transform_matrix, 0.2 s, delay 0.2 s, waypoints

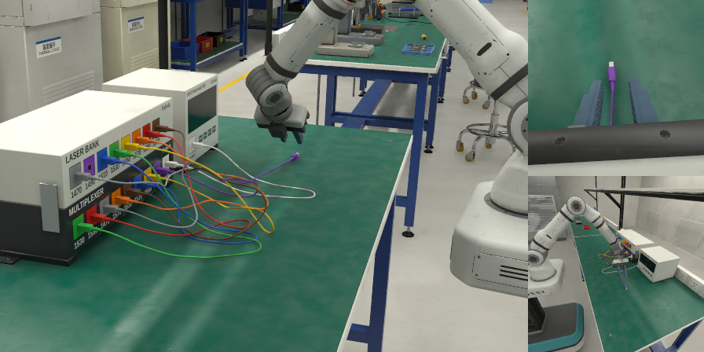R 602 -156 69, 2 -74 -68, -100 -3 1, 28. Base. Camera 13 1368 521, 38 -87 -32, -91 -40 3
matrix: 0.033 -0.999 0.016 0.602 -0.675 -0.034 -0.737 -0.156 0.737 0.013 -0.676 0.069; gripper: 0.028
base: 0.000 0.000 0.000

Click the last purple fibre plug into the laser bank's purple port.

matrix: 0.034 -0.999 0.020 0.602 -0.671 -0.038 -0.741 -0.174 0.741 0.011 -0.671 0.054
base: 0.001 0.000 0.000
